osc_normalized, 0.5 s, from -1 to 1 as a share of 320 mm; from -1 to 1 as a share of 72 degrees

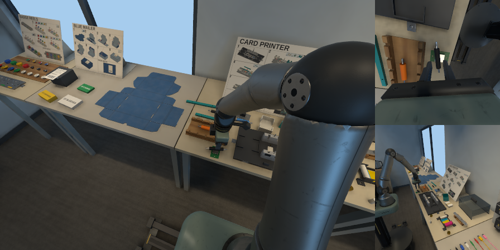R 418 180 66, 0 0 -100, -96 -27 0, 28. Base. Head 20 51. Camera 4 176 671, 60 21 -77, 34 -94 0

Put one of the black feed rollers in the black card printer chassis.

[-0.001, -0.001, -0.012, 0.000, 0.000, 0.000, 0.49, 0.000, 0.000, 0.000, 0.000, 0.000]
